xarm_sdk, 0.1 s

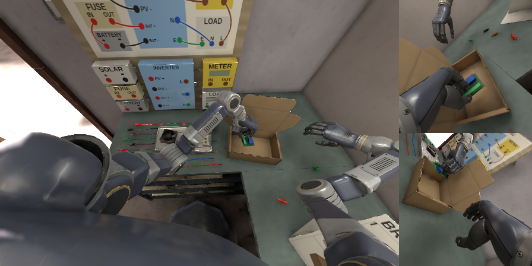R 587 -346 150, 42 24 -87, 25 90 37, 56, tips 15 12 124, 21 82 125, 4 82 126, -12 83 121, -27 85 109. L 508 -54 122, 0 1 -100, -32 95 1, 5, tips 15 -34 124, 21 -55 126, 3 -53 125, -12 -52 121, -27 -50 109. Base. Head 20 55. Camera 101 24 664, 53 20 -83, 35 -94 0
right.set_servo_cartesian([586.5, -346.4, 149.7, 157.3, 18.7, 156.9])
right.set_gripper_position(491)
right.move_thumb(14.6, 11.6, 124.2)
right.move_index(21.2, 81.8, 125.2)
right.move_middle(4.3, 82.3, 125.5)
right.move_ring(-12.3, 82.7, 121.4)
right.move_little(-27.2, 84.7, 109.0)
left.set_servo_cartesian([507.7, -54.5, 121.8, 179.6, -0.1, -161.4])
left.set_gripper_position(44)
left.move_thumb(15.4, -34.1, 124.3)
left.move_index(21.4, -54.9, 125.7)
left.move_middle(3.3, -53.2, 125.3)
left.move_ring(-12.4, -51.7, 121.5)
left.move_little(-27.3, -50.2, 109.5)
base.move(0.0, 0.0, 0.0)
head.move(20.4, 55.5)

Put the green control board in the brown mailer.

right.set_servo_cartesian([586.5, -346.6, 149.5, 157.2, 18.7, 156.9])
right.set_gripper_position(492)
right.move_thumb(14.6, 11.5, 124.2)
right.move_index(21.2, 82.0, 125.2)
right.move_middle(4.4, 82.4, 125.5)
right.move_ring(-12.2, 82.9, 121.4)
right.move_little(-28.0, 85.2, 108.8)
left.set_servo_cartesian([518.7, -102.2, 120.0, 180.0, -0.2, -164.9])
left.set_gripper_position(0)
left.move_thumb(13.9, -47.9, 119.5)
left.move_index(20.7, -45.8, 122.5)
left.move_middle(3.8, -49.7, 123.3)
left.move_ring(-12.2, -50.2, 120.7)
left.move_little(-27.4, -51.0, 109.5)
